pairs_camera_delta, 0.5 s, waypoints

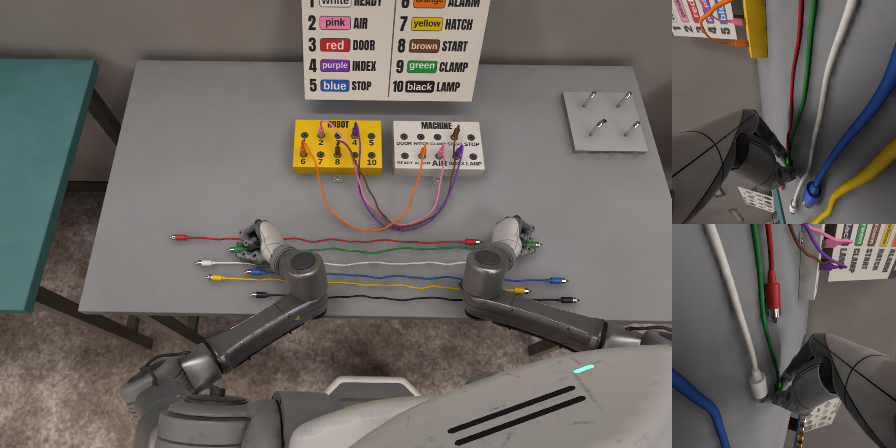R 448 46 1096, 82 21 54, -2 -92 40, 1, tips 16 38 135, 17 61 135, 7 48 69, -11 45 61. L -219 57 1092, -82 25 52, 3 92 -40, 1, tips 16 -38 135, 17 -62 136, 7 -49 68, -11 -47 60. Base. Camera 1040, 0 -40 -92

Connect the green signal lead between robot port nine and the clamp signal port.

R: position x=-9 y=-25 z=-34 rotation rx=-0.8 ry=-6.9 rz=+1.9 grip=-1 thumb thumb_x=+2 thumb_y=+19 thumb_z=-6 index index_x=+3 index_y=-16 index_z=-6 middle middle_x=+0 middle_y=+1 middle_z=-1 ring ring_x=+0 ring_y=+2 ring_z=+0 | L: position x=+11 y=-24 z=-34 rotation rx=-1.1 ry=+7.0 rz=-1.6 grip=-1 thumb thumb_x=+2 thumb_y=-19 thumb_z=-6 index index_x=+4 index_y=+20 index_z=-7 middle middle_x=+0 middle_y=+0 middle_z=+0 ring ring_x=+0 ring_y=+0 ring_z=+0 | base forward=+0 left=+0 turn_left=+0.0
